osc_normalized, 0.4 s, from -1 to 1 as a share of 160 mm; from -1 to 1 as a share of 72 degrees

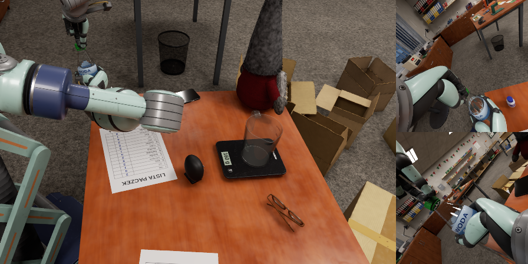R 419 -14 191, 9 98 -16, 100 -9 -2, 21, tips 15 27 123, 20 68 124, 5 58 123, -13 61 120. L 419 -36 306, -1 1 -100, -46 -89 0, 0, tips 15 -41 123, 23 -51 125, 6 -51 124, -10 -42 60. Camera -163 -846 866, 62 37 -70, 58 -81 9

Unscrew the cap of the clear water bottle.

[0.000, 0.000, 0.000, 0.000, 0.000, 0.000, 0.88, 0.000, 0.000, 0.000, 0.000, 0.000, 0.000, 0.000, 0.000, 0.000, 0.000, 0.000, 0.000, -0.001, -0.001, 0.011, 0.001, 0.000, -0.014, 1.00, 0.000, 0.000, 0.000, 0.000, 0.000, 0.000, 0.000, 0.000, 0.000, 0.000, 0.000, 0.000]
